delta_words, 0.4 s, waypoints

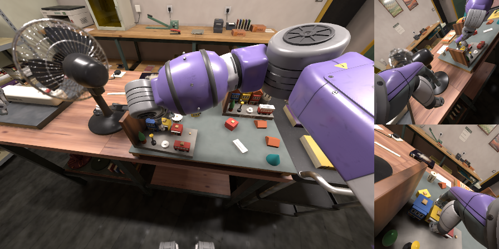R -87 364 325, 0 100 0, 21 0 98, 30, tips 15 24 124, 23 70 125, 7 70 125, -10 43 56. L -431 184 190, 0 100 0, -49 0 -87, 29, tips 15 -24 124, 24 -68 125, 6 -70 125, -10 -40 66. Base. Head 0 49. Camera 467, 0 75 66, 100 0 0

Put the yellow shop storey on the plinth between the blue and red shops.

R down 12 tipaway 0 close 14t502527490i498485496m499484494r500500500 L away 1 open 1t500501500i500500500m500499500r500500500 B500499500
